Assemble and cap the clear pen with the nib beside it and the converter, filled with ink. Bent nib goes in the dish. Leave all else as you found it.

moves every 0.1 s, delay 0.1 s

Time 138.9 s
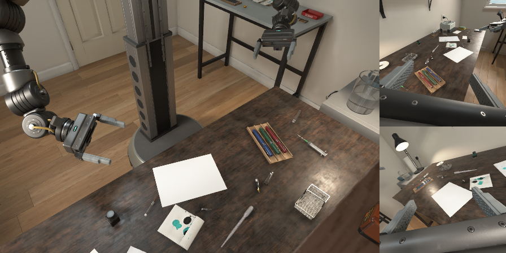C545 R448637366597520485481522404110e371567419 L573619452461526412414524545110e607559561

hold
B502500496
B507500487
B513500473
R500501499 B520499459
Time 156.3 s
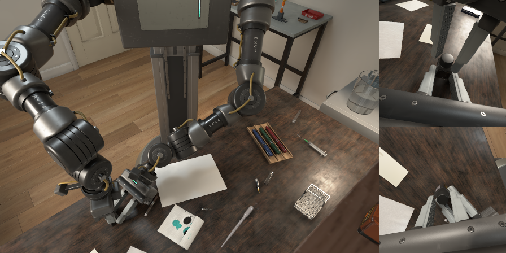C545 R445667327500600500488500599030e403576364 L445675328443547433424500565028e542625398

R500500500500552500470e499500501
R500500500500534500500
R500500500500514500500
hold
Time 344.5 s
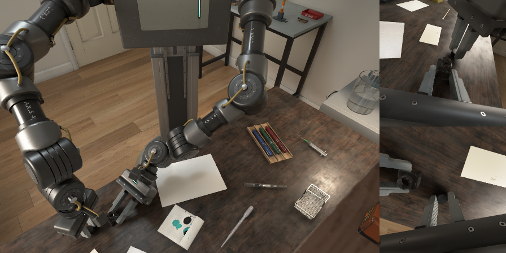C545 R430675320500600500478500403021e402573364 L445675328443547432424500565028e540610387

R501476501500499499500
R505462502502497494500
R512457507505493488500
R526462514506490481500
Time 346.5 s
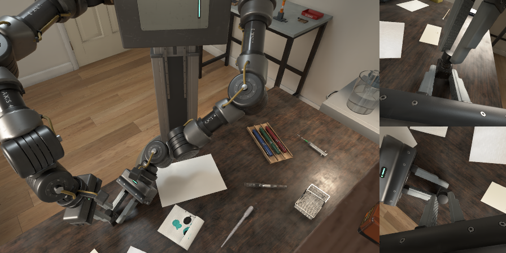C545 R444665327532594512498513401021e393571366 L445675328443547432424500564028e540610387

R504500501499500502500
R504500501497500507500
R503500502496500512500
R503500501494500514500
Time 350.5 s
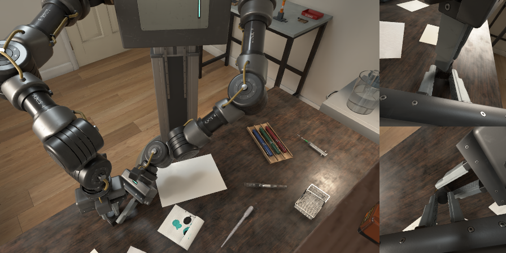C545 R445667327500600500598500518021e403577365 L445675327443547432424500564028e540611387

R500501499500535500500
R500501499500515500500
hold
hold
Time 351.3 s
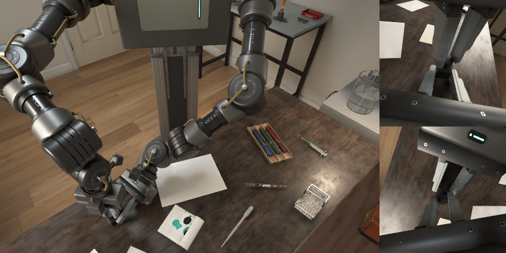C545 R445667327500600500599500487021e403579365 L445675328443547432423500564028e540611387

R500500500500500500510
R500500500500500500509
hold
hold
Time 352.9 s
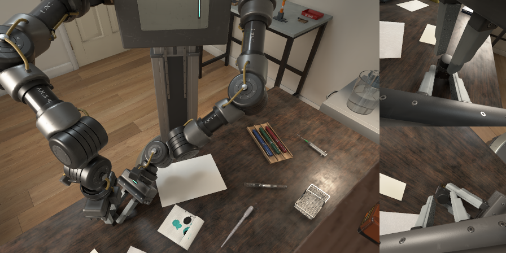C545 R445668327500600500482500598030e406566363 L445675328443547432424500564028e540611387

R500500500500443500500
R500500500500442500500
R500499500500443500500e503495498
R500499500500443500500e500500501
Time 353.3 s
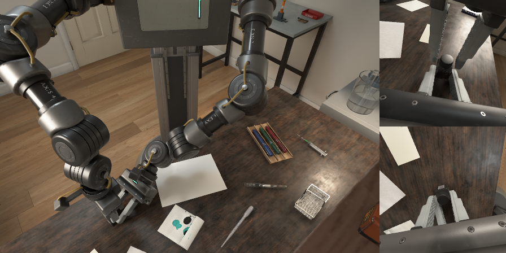C545 R445667327500600500417500556030e408562362 L445675328443547433424500564028e540611387

R500500500500442500500
R500500500499442500500e500498500
R501500500499442500500e499501500
R500500500500442500500e499503500
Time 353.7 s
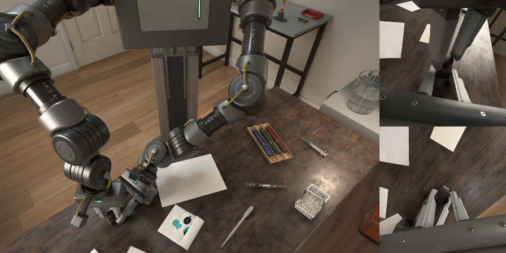C545 R445667327500600500402500478030e408562362 L445675328443547432424500564028e540611387

R500500500500442500500e499502501
R500500500500442500500e500500501
R500500501500444500500e501498500
R500500500500460500500
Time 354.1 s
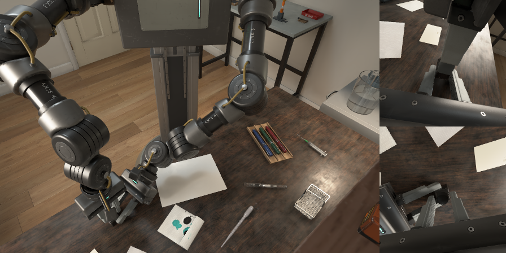C545 R445668327500600500448500415030e409562362 L445675328443547432424500564028e540610387

R500499500500482500500
R500500500
R500500500500500500470
hold
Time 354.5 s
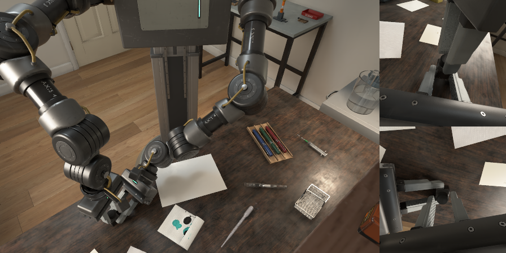C545 R445667327500600500462500407030e409561362 L445675328443547432424500564028e540610387

hold
hold
hold
hold
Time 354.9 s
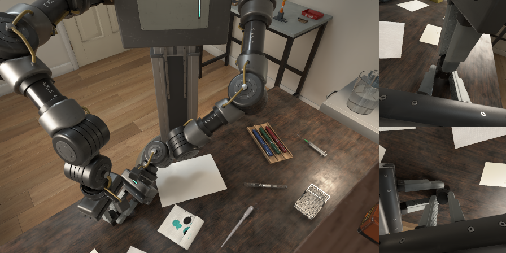C545 R445667327500600500462500407021e409561362 L445675328443547432424500564028e540610387

hold
hold
R500500500500519500500
R500500500500538500500
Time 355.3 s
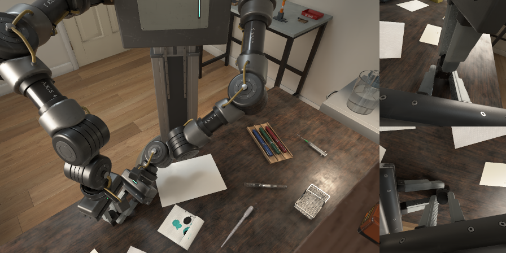C545 R445667327500600500455500411021e409562362 L445675328443547432424500564028e540610387

R500500500500548500500
R500500500500549500500
R500500500500549500500
R500500500500548500500
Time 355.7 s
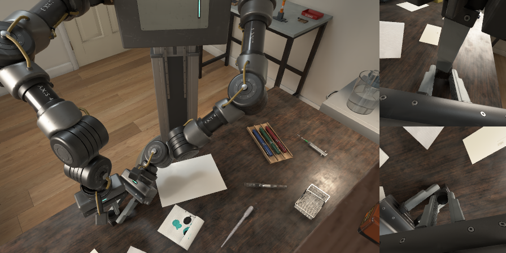C545 R445668327500600500408500460021e406567363 L445675328443547433424500565028e540610387

R500500500500548500500
R500500500500548500500
R500500500500548500500
R500500500500549500500
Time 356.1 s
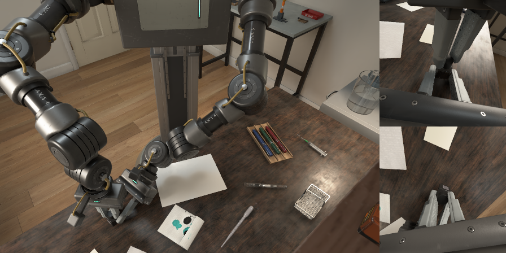C545 R445668327500600500403500526021e404572364 L445675328443547433424500564028e540610387

R500500500500549500500
R500500500500549500500
R500500500500548500500e499507501
R500500500500548500500
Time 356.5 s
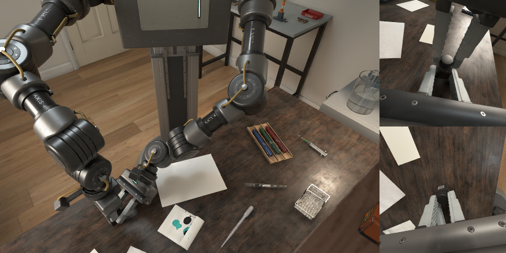C545 R445668327500600500442500581021e403576364 L445675328443547432424500564028e540610387

R500500500500548500500e500501500
R501500500500548499500
R501500500500549500500e500497500
R500500500500549500500
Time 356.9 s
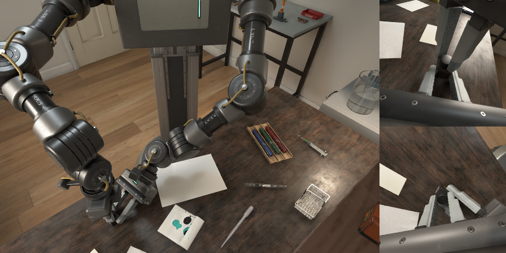C545 R445668327500600500506500600021e403577364 L445675328443547433424500565028e540611387

R500500500500549500500e501497499
R500500499500548499500
R500500500500492500500e499502501 L500500500500500500500
hold
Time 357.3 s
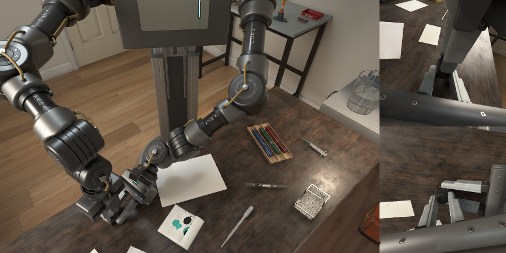C545 R445668327500600500546500589021e403577365 L445675328442547433424500565028e541610387

hold
hold
hold
R500500500500511500500e501495499
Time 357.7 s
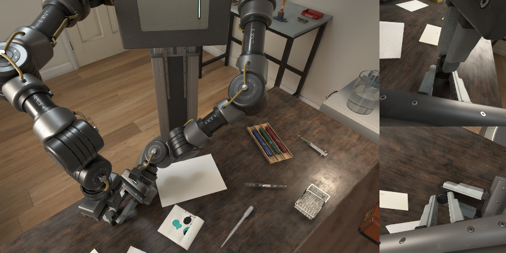C545 R445668327500600500532500595021e403577365 L445675328443547433424500565028e540611387

R499500500500523500500
R500500500500529501500
R500500500500529501500e500500501
R500500500500519500500
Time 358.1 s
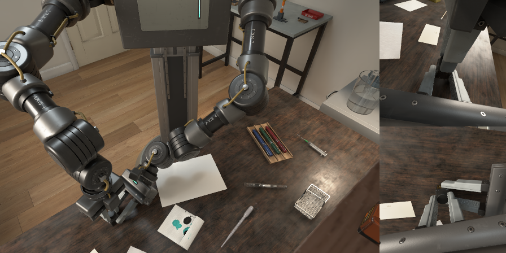C545 R445668327499600500562500579021e403577364 L445675328441547434425500566028e541610387

R500500500
R500500500500503500500
hold
hold
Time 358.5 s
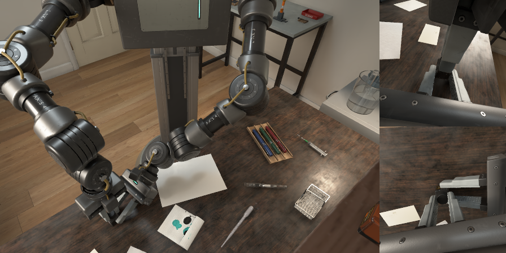C545 R445668327500600500567500575021e403576364 L445675328441547434425500566028e541610387

R500500500500500500500
R500500500500499500515 L500500500500498500520
hold
R500500500500500500500
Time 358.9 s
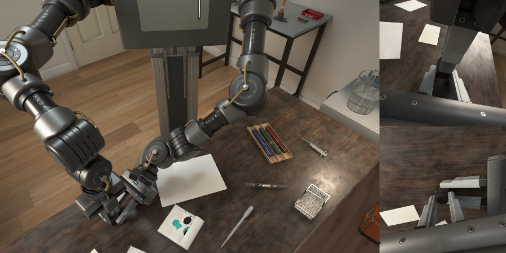C545 R445668327500600500565500576036e403576364 L445675328442547433425500566042e541611387

hold
hold
hold
R500487500e499485498 L506495507
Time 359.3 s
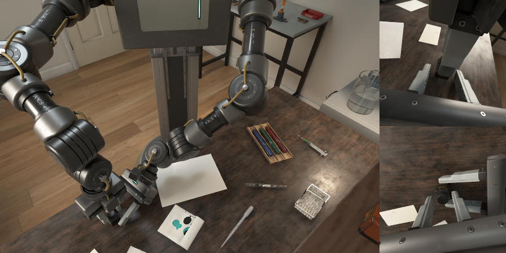C545 R445668327500600500565500576036e403576364 L445675328442547433424500565048e541611387

R500472500499500499500e494469497 L513489515
R500456497492500494500e470465503 L522482524503502499500
R500447495484500489500e449470511 L525477530506504498500
R499444487476500483500 L520467526510506496500
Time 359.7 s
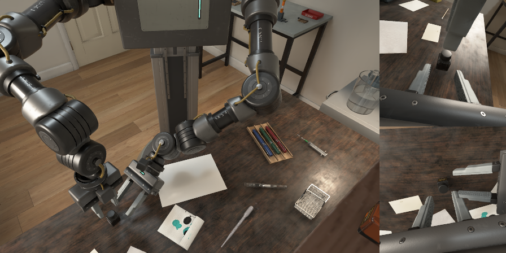C545 R445653326507599489566504575036e392564366 L453668336442550436426498567048e553606384

R499450478472500480500 L512460520513508495500
R499477470473500480500 L507458512513508494500
R499506467477500483500 L504464507511507495500
R499521472483500488500 L502471503508506496500
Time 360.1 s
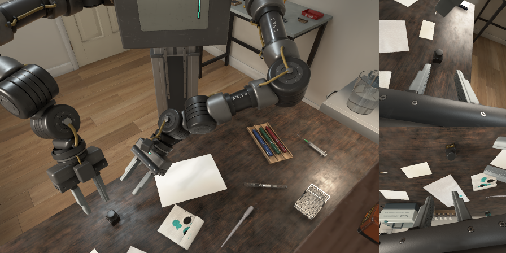C545 R445642316530584455568514572036e371568376 L457653342440563451432492573048e562592378

R499521482489500493500 L502479502506504498500
R499513492494500497500 L501488502
hold
hold
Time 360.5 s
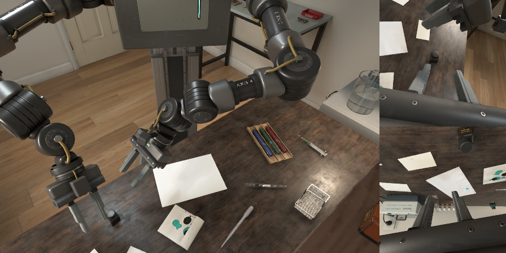C545 R444647311535577447569517570036e368575379 L457647343439567457435490575048e562586376

hold
hold
hold
hold
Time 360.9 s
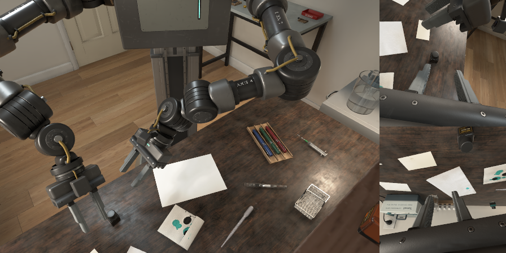C545 R444647311535577447569517570036e368575379 L457647343439567457435490575048e562586376

hold
hold
hold
hold
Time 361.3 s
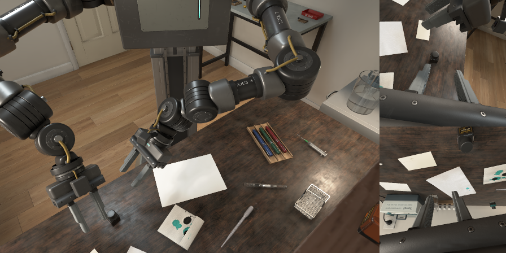C545 R444647311535577447569517570036e368575379 L457647343439567457435490575048e562586376

hold
hold
hold
hold
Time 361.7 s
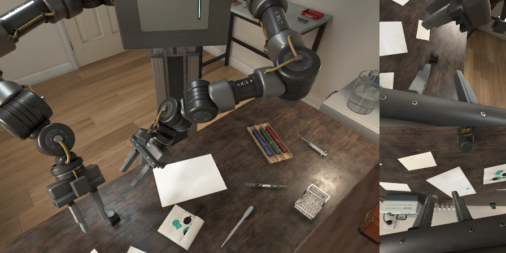C545 R444647311535577447569517570036e368575379 L457647343439567457435490575048e562586376

hold
hold
hold
hold
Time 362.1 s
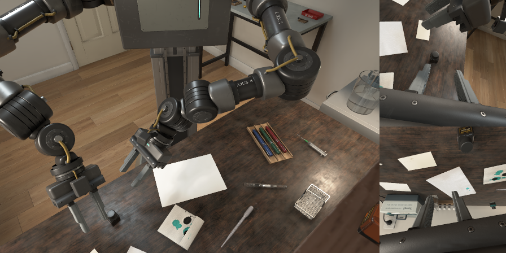C545 R444647311535577447569517570036e368575379 L457647343439567457435490575048e562586376

done
